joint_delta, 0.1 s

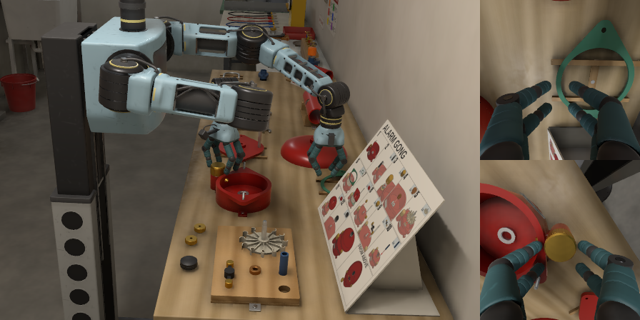R joints 84 6 -102 112 79 -81 -32, 282 57 66, 0 0 -100, -76 65 0, 49, tips 19 -32 131, 19 33 131, -19 31 131, -19 -32 131. L joints 91 8 -112 55 -77 72 45, 575 64 63, 0 0 -100, 100 1 0, 24, tips 19 20 131, 19 -20 131, -19 -20 131, -19 20 131. Torso joints 770. Base. Camera 335 -1371 733, 0 91 -41, 100 2 4

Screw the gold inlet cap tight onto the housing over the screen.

R500500500500500500501492t500506500i500494500m500495501r500506500 L500500500500500500500501t500500500i500500500m500500500r500499500 B500500500
